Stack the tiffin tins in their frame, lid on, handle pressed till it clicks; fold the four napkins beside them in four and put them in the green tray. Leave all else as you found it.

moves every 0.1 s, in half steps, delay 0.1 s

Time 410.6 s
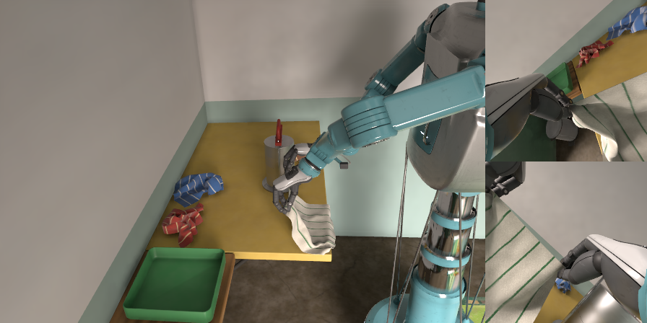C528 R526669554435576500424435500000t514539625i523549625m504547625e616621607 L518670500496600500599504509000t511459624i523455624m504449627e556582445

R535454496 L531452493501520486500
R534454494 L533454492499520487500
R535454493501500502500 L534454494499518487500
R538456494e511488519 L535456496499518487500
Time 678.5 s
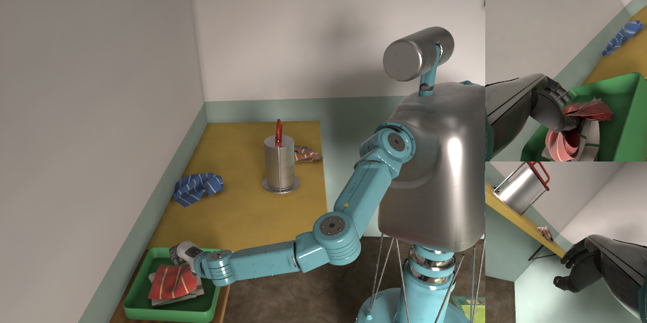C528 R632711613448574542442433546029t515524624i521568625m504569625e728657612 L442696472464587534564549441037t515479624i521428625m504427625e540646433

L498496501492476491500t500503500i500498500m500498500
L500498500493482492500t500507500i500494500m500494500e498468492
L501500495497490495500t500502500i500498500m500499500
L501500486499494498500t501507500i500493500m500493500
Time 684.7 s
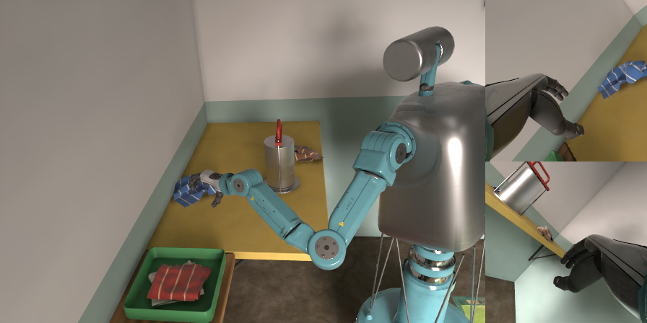C528 R632711613448574542442433546029t515524624i521568625m504569625e728657612 L455672524459586530569551449070t515495624i521411625m504410625e538670450

L496508465500488500500
L498504478500492500500
hold
hold
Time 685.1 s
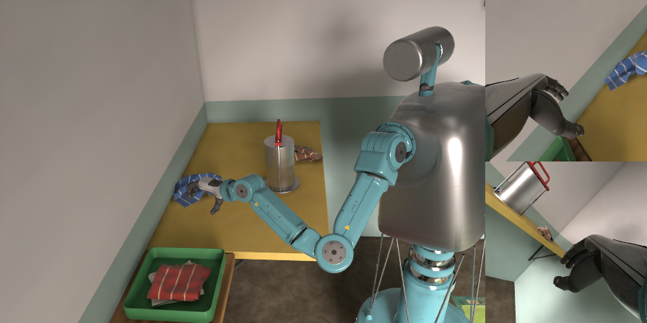C528 R632711613448574542442433546029t515524624i521568625m504569625e728657612 L454673517458586527573550454070t515495624i521411625m504410625e542672449

hold
L489500521501500502500t500496500i500504500m500504500
L478502541502498503500i500503500m500501500
L467504562502498503500t500498500i500502500m500502500
L462508573502498503500t500494500i500506500m500506500
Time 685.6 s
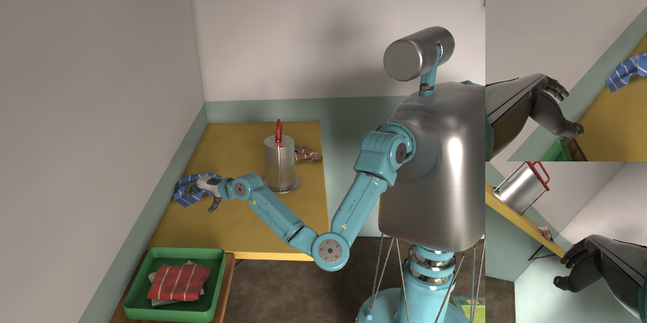C528 R632711613448574542442433546029t515524624i521568625m504569625e728657612 L452673521457586527573551455065t515493624i521413625m504413625e539673452

L460512577503498505500t500489500i500511500m500512500
L461518579503498505500t500488500i500512500m500512500
L461524579503498505500t500489500i500512500m500512500
L462528578503498505500t500490500i500512500m500512500
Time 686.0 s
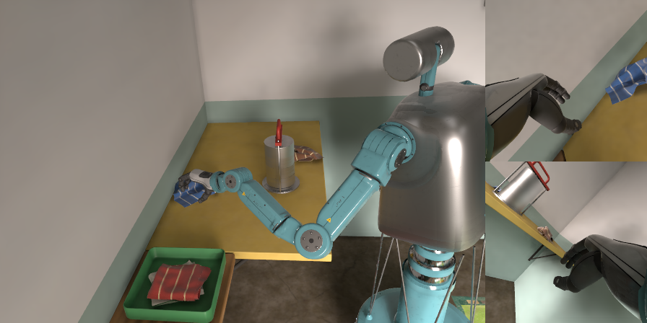C528 R632711613448574542442433547029t515524624i521568625m504569625e728657612 L443676537454584527573554457046t515484624i521423625m504422625e531674466

L464536577503500505500t500491500i500512500m500512500
L468540575503500505500t500491500i500512500m500513500
L469546574t500490500i500506500m500506500
L472550570502498503500t500496500i500506500m500506500
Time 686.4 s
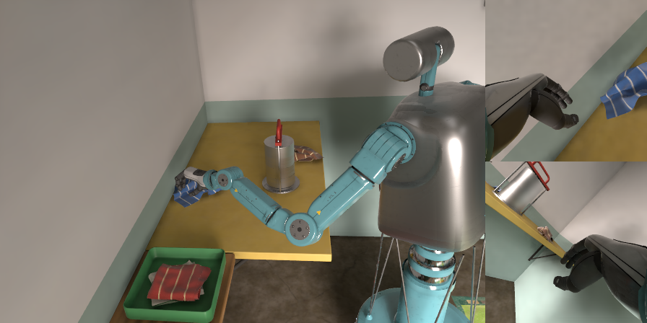C528 R632711613448574542442433547029t515524624i521568625m504569625e728657612 L435683553451582529571557459022t515473624i521437626m504436626e528677483

L475556568502498503500t500496500i500505500m500505500
L479558563t500496500
L486552550t500495500
L491542536t500495500
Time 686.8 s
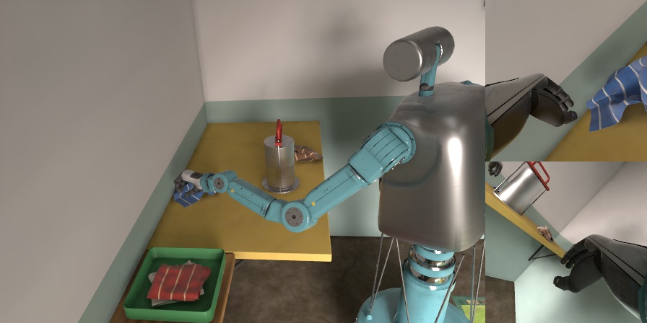C528 R632711613448574542442433547029t515524624i521568625m504569625e728657612 L430694568449581529571558460009t515467625i521443626m504443626e527677499

L495534524t500497499i500503499m500502499
L497530515t500498500i500501500m500500499
L498526508
L499524503i500499500m500499500
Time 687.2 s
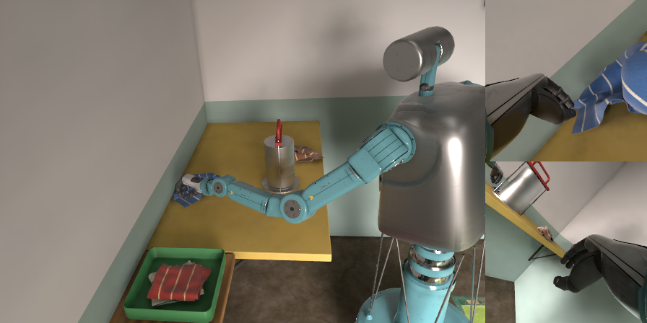C528 R632711613448574542442433547029t515524624i521568625m504569625e728657612 L428702574449581529570558460002t516462624i521446625m504445625e528675507

L501520502
L500516500
L499512498
L499508498
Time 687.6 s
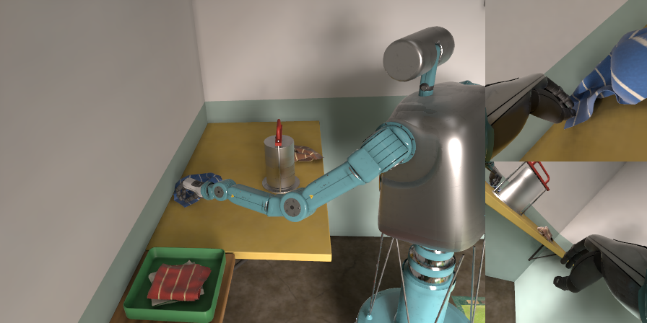C528 R632711613448574542442433547029t515524624i521568625m504569625e728657612 L428706574449581529570559460002t516462625i521445625m504444625e528675508

L500508500t499501500
hold
hold
Lt499504501
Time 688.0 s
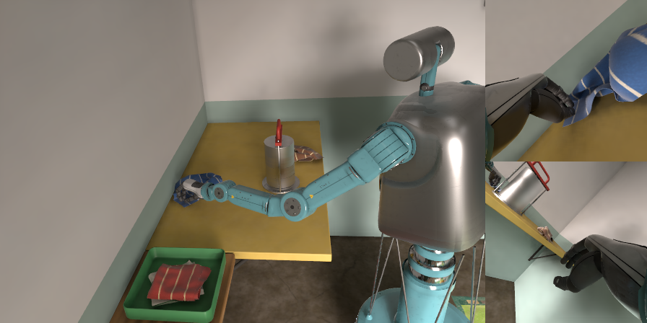C528 R632711613448574542442433546029t515524624i521568625m504569625e728657612 L428707574449581529570559460000t515459624i521445625m504444625e528675509

L501504497t499505501
L507504491
L513504483t499506501
L520504474499502498500
L524504470499504498500t499506502
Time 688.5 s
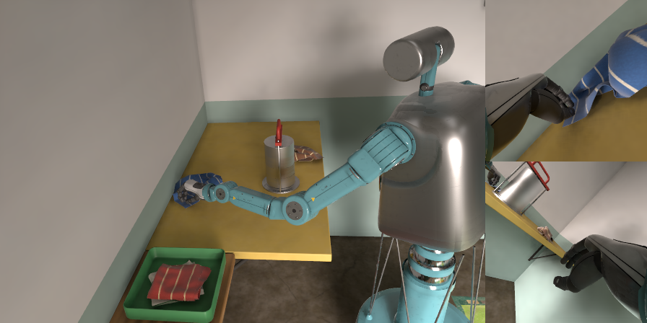C528 R632711613448574542442433547029t515524624i521568625m504569625e728657612 L430707572449581530570559460000t515460623i521445625m504444625e529677507

L527506468499504498500t499506502
L529506467499504498500
L531506463498504497500t499507502
L535506456498506497500
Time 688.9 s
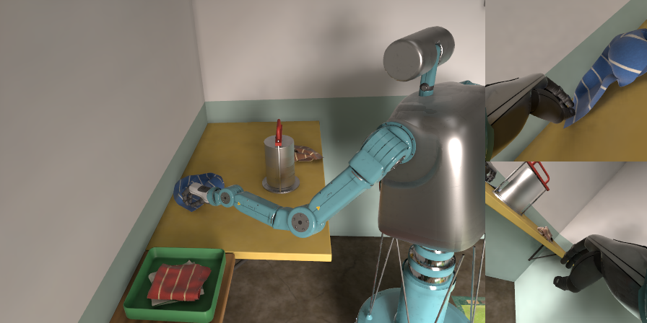C528 R632711613448574542442433547029t515524624i521568625m504569625e728657612 L436707566451581531569558458001t515460624i521445625m504444625e532682496

L537506453496508498500
L539506452496508498500
L539506452498508497500t500507502
L539508452498508497500
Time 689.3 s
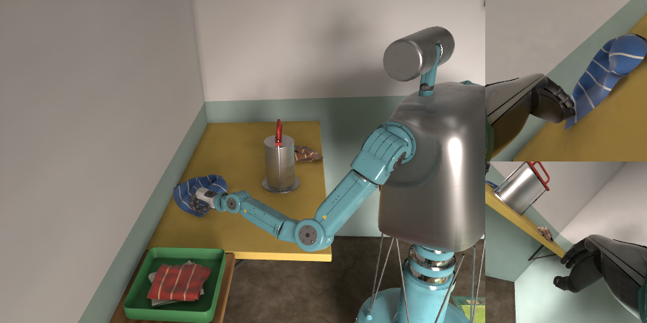C528 R632711613448574542442433546029t515524624i521568625m504569625e728657612 L444707556453582532568557453001t515461624i521445625m504444625e535684482

L539508452498508497500t500508502
L539508452498508497500
L538506450497508495500
L539506452497508495500
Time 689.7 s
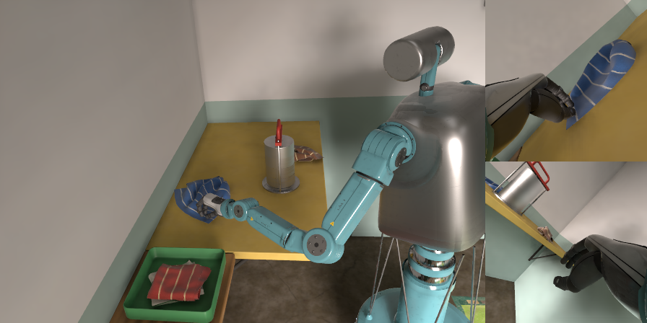C528 R632711613448574542442433546029t515524624i521568625m504569625e728657612 L452707546456583534566555449001t516460624i521445625m504444625e539682468

L539508452498508497500t498509501
L539508452498510497500
L539508452495510496500
L539506452495508496500t498509502
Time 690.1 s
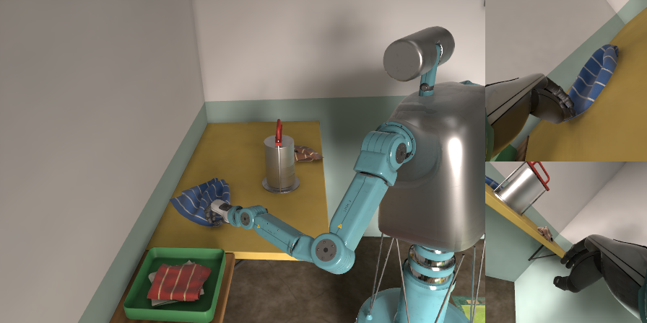C528 R632711613448574542442433546029t515524624i521568625m504569625e728657612 L459707536460584535564554444002t516461624i521445625m504444625e542677454

L540506453497508495500
L540508453498508497500
L539508452496508498500
L537508453495508496500
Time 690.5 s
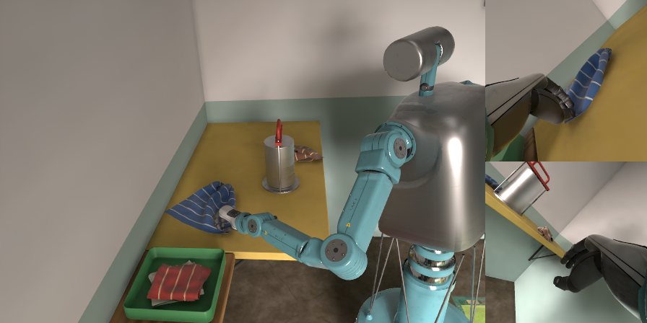C528 R632711613448574542442433546029t515524624i521568625m504569625e728657612 L468707526463586536561552440002t515462624i521445625m504444625e546668442

L534508459497508495500
L531508466498506497500
L529508467496506498500
L529508467496506498500
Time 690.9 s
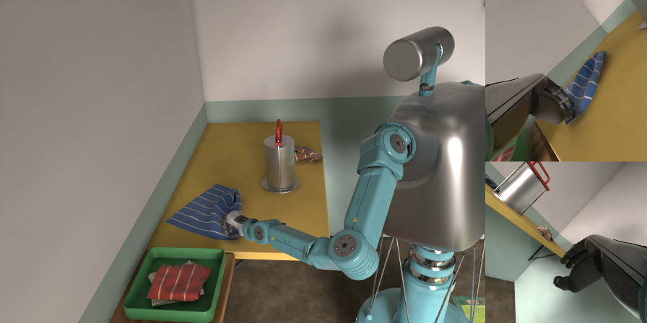C528 R632711613448574542442433546029t515524624i521568625m504569625e728657612 L474707518466587537559550436002t515461624i521445625m504444625e550659433

L528508465498506497500t499509502
L528508465498506497500t499509503
L529508467498506497500
L529508467497506499500t500510503
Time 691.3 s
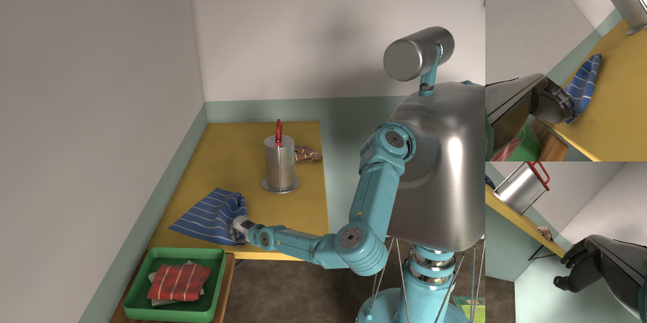C528 R632711613448574542442433546029t515524624i521568625m504569625e728657612 L480707511468587537556549433001t515461624i521445625m504444625e552650428

L529508467497506499500
L526508466498506497500
L523508472498504497500t500511502
L517508478
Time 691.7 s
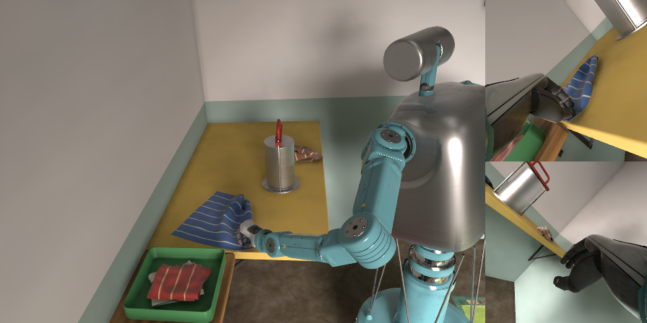C528 R632711613448574542442433546029t515524624i521568625m504569625e728657612 L485707504471588538554548431001t515461625i521445625m504444625e554641424

L511508487499502498500
Lt499511501
hold
hold
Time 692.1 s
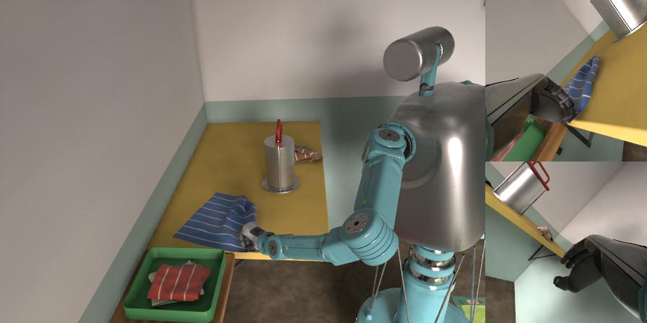C528 R632711613448574542442433547029t515524624i521568625m504569625e728657612 L487707502471588538553548430002t515461624i521445625m504444625e554638423

L508508502497496499500t500511502
L517506509497492499500
L526506517499490498500t501510503
L529506522499488498500
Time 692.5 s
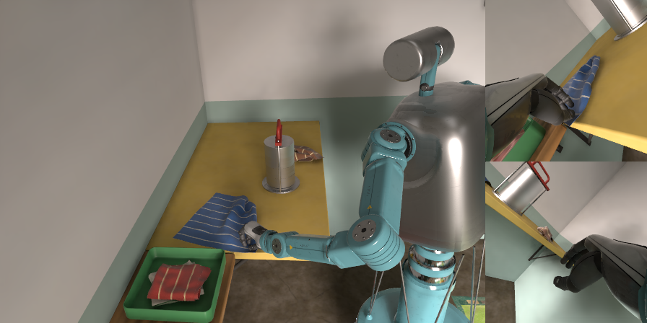C528 R632711613448574542442433546029t515524624i521568625m504569625e728657612 L489707503470588536556548432003t513463624i521445625m504444625e558642422

L531508526499486498500
L532508527499484498500t503508502
L534510526498482497500t504507502
L532510527498480497500t505507502
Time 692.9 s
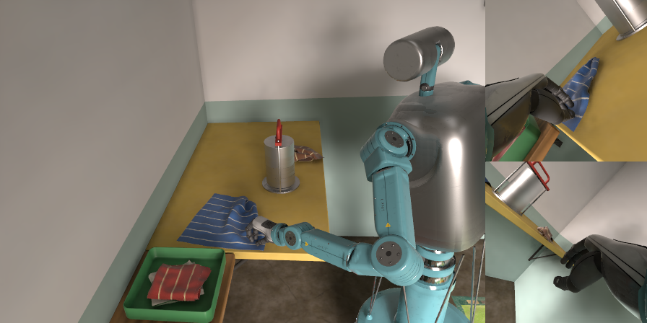C528 R632711613448574542442433546029t515524624i521568625m504569625e728657612 L495706508466588532563547438004t512463624i521445625m504444625e572658425

L532508527499480494500
L530506524499482494500t505507502
L518496515498488497500t505507502
L508484505499494498500
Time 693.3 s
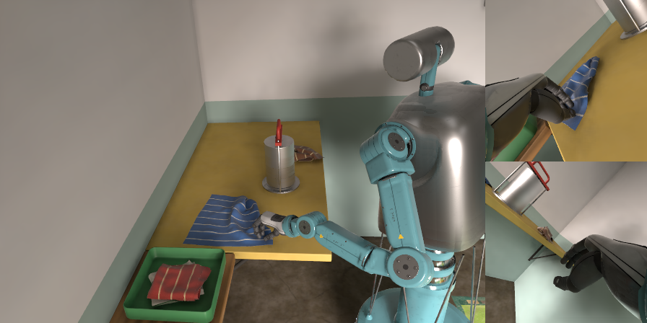C528 R632711613448574542442433547029t515524624i521568625m504569625e728657612 L501706513464589527572545447003t515463625i521445625m504444625e585674434

L499472498
L494464494t499498499i500499500
L482448485t497495498
L469434474499502498500t497496498i500497500m500498500
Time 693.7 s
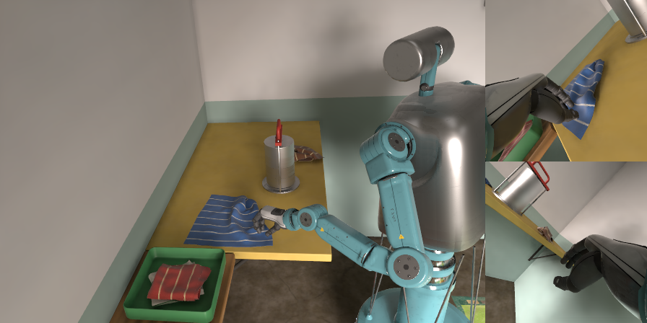C528 R632711613448574542442433547029t515524624i521568625m504569625e728657612 L500700512464590526573544448008t518467626i521444625m504444625e585674435

L458432464
L451438460499502498500t499502499i500497500m500496500
L443448455t499503500i500497500
L437456452499502498500i500497500m500497500
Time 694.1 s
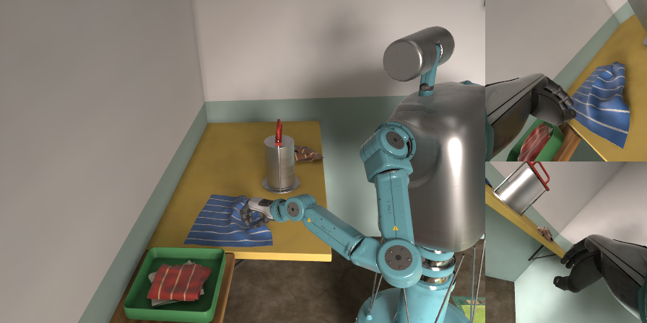C528 R632711613448574542442433546029t515524624i521568625m504569625e728657612 L490686504466590526573543446008t516465624i521442625m504441625e574662427

L433466449t500504500i500496500m500496500e460446484
L433472449497502499500t500503500e467480499
L445482458t500504500i500497500m500496500
L459490471500502500500
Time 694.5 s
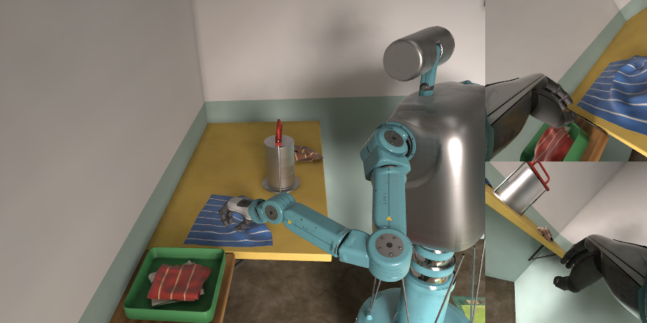C528 R632711613448574542442433546029t515524624i521568625m504569625e728657612 L476679494467591525572541444016t515469624i521438625m504437625e566652423

L478496483
hold
hold
hold
L499500503
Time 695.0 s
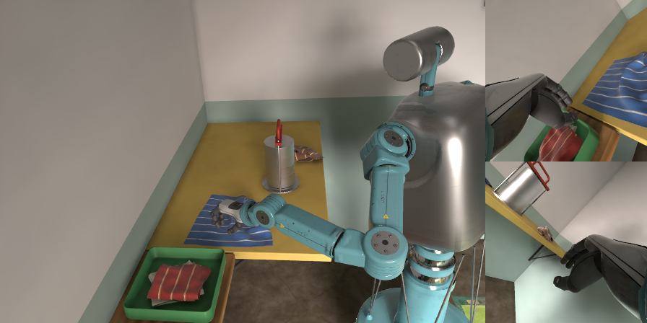C528 R632711613448574542442433546029t515524624i521568625m504569625e728657612 L472678491468591525572541444020t515471624i521436625m504435625e563650423

L499500510 B500500503
L499502517499502498500 B499500506
L496502525499504498500 B499501509
L495500531500506500500 B499501512
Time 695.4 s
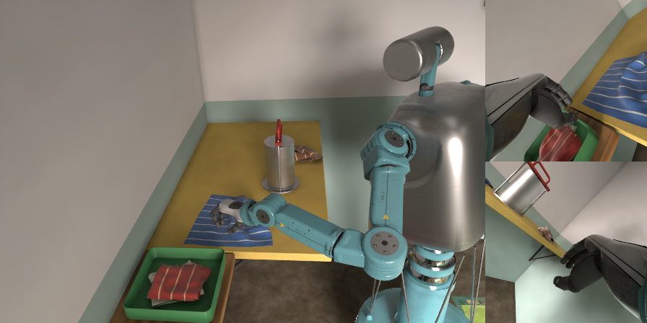C528 R631711612447574541441433546029t515524624i521568625m504569625e727657613 L473678491468591525572541444020t515471624i521436625m504435625e563651423

L495500538500506500500 B499501515
L493500544500506500500 B499501517
L492498549500508500500 B498501518
L492500553500508500500 B498501519
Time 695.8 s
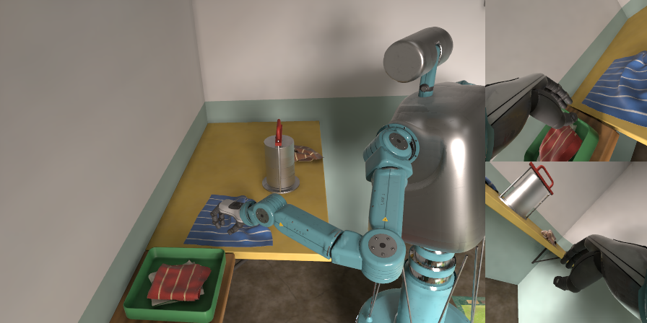C528 R627711611446574539440433543029t515524624i521568625m504569625e723657616 L472678491468592525572540444020t515471624i521436625m504435625e561650421

L494500557501510502500 B498502521
L492500558501510502500 B498502522
L491500556500508500500 B498501522
L492500558500508500500 B498501521
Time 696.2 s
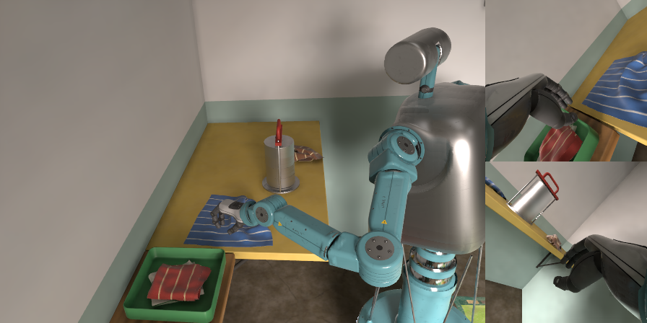C528 R621711609443574535437433539029t515524624i521568625m504569625e716657619 L472678491468591525572541444020t515471624i521436625m504435625e559649417

L492500558500510500500 B498501521
L491500552500508500500 B499502520
L494500548500508500500 B499502518
L493500544500508500500 B499501516
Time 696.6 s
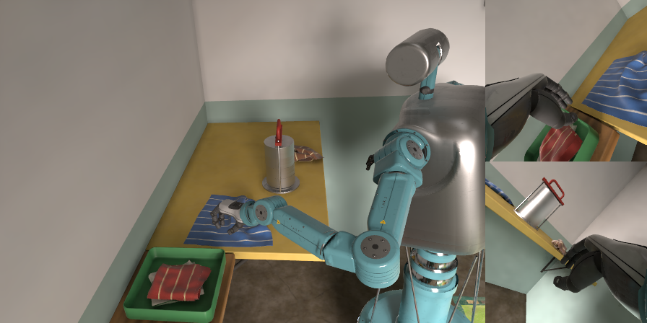C528 R615711606441574532434433535029t515524624i521568625m504569625e709657623 L472678491468591525572541444020t515471624i521436625m504435625e556645414

L496498537500506500500 B499500514
L497500530500504500500 B499501512
L497500523 B499501509
L496500514502502499500 B499500506
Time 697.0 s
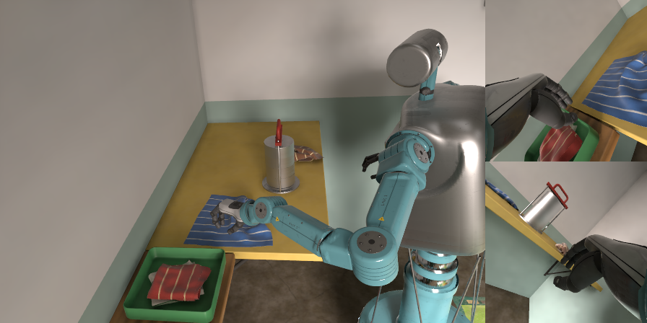C528 R611711604440574529433433532029t515524624i521568625m504569625e704657625 L472678491468592524572540444020t515471624i521436625m504435625e553641411

hold
L500500504500502500500
hold
hold
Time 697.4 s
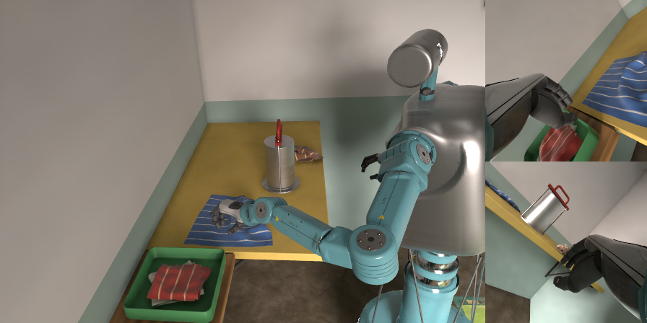C528 R610711604439574528433433531029t515524624i521568625m504569625e703657626 L473678491468591525572540444020t515471624i521436625m504435625e553639411

hold
B500500502
B499501511
B497502525
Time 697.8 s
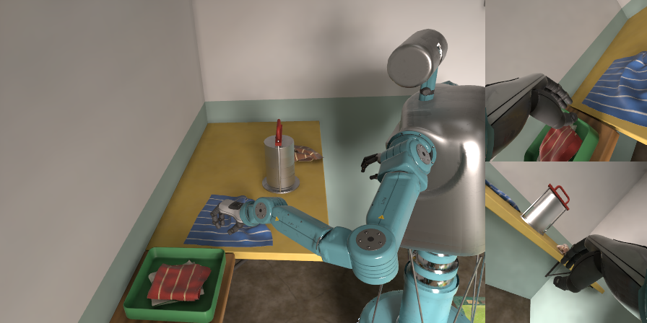C528 R609711604439574528432433531029t515524624i521568625m504569625e703657626 L473678490468591525573540444020t515471624i521436625m504435625e553639411

B496502541
B494503553
B493503562
B493503566
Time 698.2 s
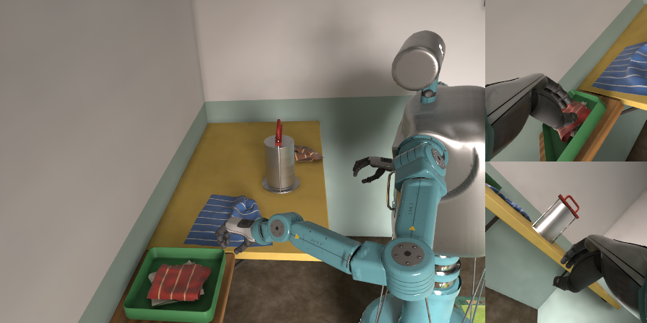C528 R598711596436574519429433521029t515524624i521568625m504569625e691657631 L479678465465591520579540455020t515471624i521436625m504435625e567639399

B493504567
B494504564
B494503556
B495502545
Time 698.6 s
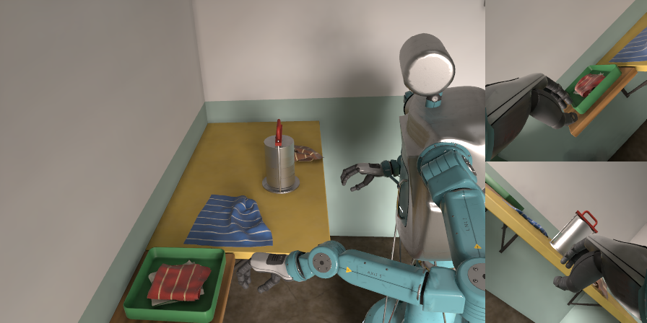C528 R584711582433574506426433506029t515524624i521568625m504569625e667657635 L493678429462591513587541472020t515471624i521436625m504435625e593639383

B497502531
B499501516
hold
hold
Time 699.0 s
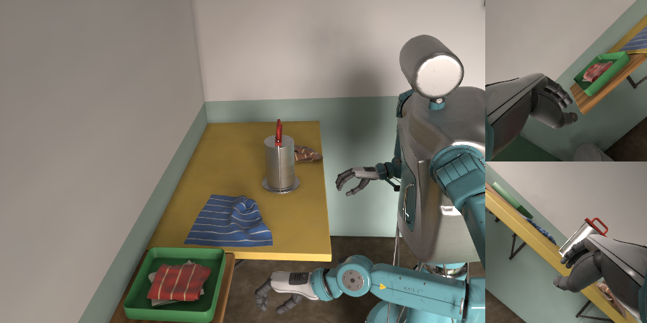C528 R579711576433574500426433500029t515524624i521568625m504569625e655657635 L501678416461591510589541479020t515471624i521436625m504435625e608639377

hold
hold
hold
R500496500 L500494500
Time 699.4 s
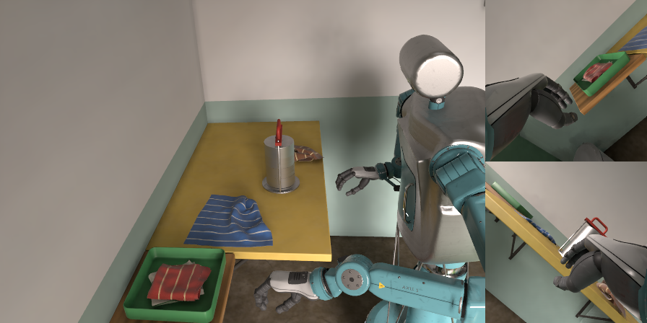C528 R580711576433574500426433501029t515524624i521568625m504569625e656657635 L501678417461591510589540479020t515471624i521436625m504435625e608639377

R500482500e510486497 L502482499e504500502
R500466500e519472493 L502466499e505492504
R502454499e520462495 L502450499501500502500e505478504
R502452499e515460498 L503452501e504472502
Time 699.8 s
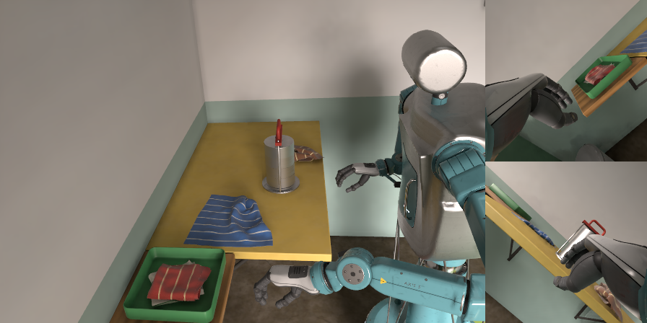C528 R579705576433574501426433501029t515524624i521568625m504569625e657654635 L501673417460591510589541479020t515471624i521436625m504435625e608639378

R500456500501500502500e512462497 L500458500e501468502
R500458500e513462495 L499458498e500464500
R500458500e515462494 L500456500e500458500
R500458500e516460495 L500458500e500458500
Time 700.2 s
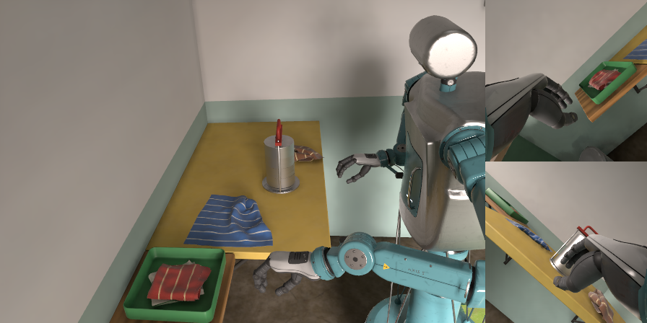C528 R580695576433574501426433500029t515524624i521568625m504569625e660645634 L501663417460591510589541479020t515471624i521436625m504435625e609632378

R500458500e514460496 L500460500e500460500
R500458500499500498500e514462496 L498458501e498462501
R500464500e513466495 L498464501e499468503
R500476500e514472489 L499478498e500476504
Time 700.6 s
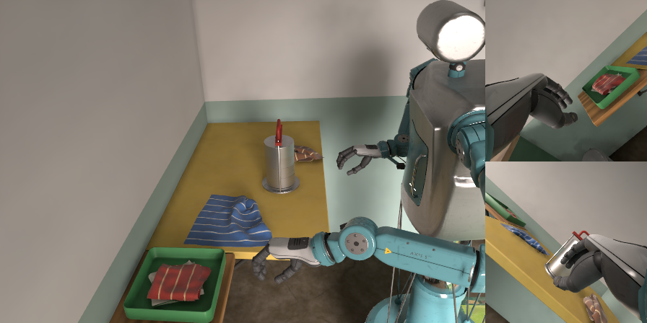C528 R580686576433574501426433501029t515524624i521568625m504569625e664637633 L501654417460591510589541479020t515471624i521436625m504435625e609623378

Re513486490 L500492500e500492504
Le499502503
L498502501499500498500
hold
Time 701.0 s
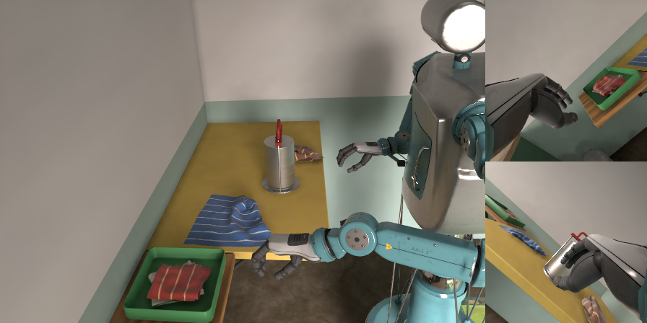C528 R580685576433574501426433501029t515524624i521568625m504569625e666634631 L501652417460591510589541479020t515471624i521436625m504435625e609620379

hold
R485496479499498498500i500501500
R466496458501496497500t500504500i500499500m500499500
R450496439500494496500t500502500m500498500
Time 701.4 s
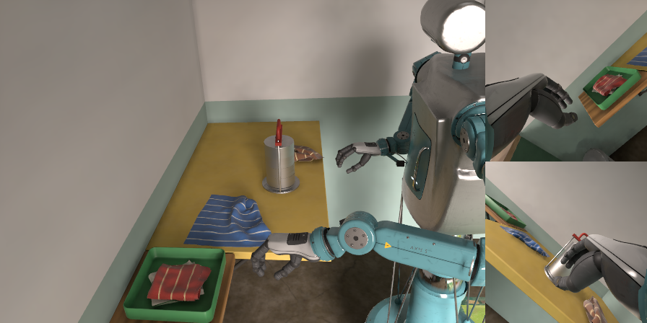C528 R577684574434575500425434500030t515524624i521569625m504569625e666635631 L501652417461592509589540479020t515471624i521436625m504435625e608620379

R438494427500492496500t500502500i500499500m500499500
R433492421501492495500t500506499i500496500m500497500
R431494422500492493500t500502500i500497500m500497500
R429496423500492493500t500500501i500501500m499500500
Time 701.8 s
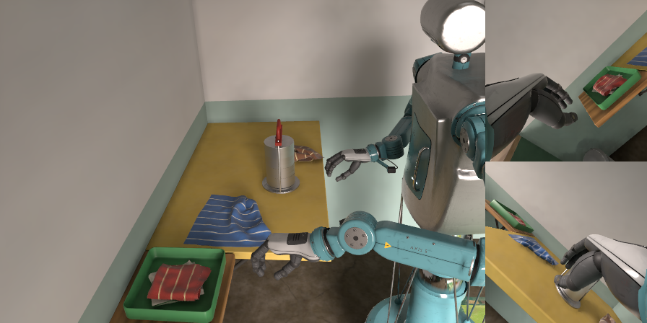C528 R564683558437577497423437496023t515529624i521566625m504567625e660651620 L501652417461592509589540479020t515471624i521436625m504435625e608620379

R426496425500492493500t500503500i500499500m500499500
R425496428500494493500t500500501m500498500
R423498429499496494500t500502499i500499500m500499500
R423498432499496494500t500506498i500497499m500497499
